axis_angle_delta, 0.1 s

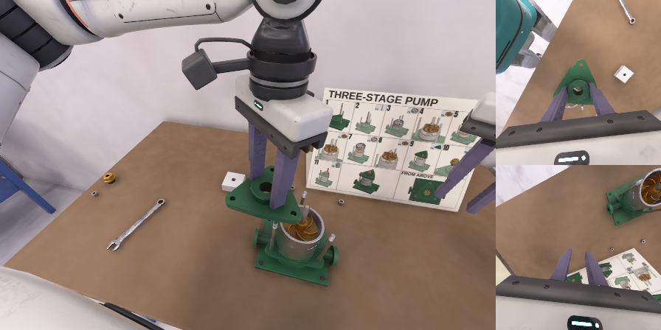R 483 -240 203, 0 0 -100, 42 91 -1, 34. L 364 79 228, -1 1 -100, 64 77 0, 53. Base. Head 21 43. Camera 148 30 480, 69 26 -68, 36 -93 0

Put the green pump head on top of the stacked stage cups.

right position: 0.0 0.0 0.0; rotation: 0.91 -0.42 0.02 0.1
left position: 1.3 -4.7 0.3; rotation: -0.30 -0.11 0.95 1.6; gripper: 4.3
base: 0.0 0.0 0.0
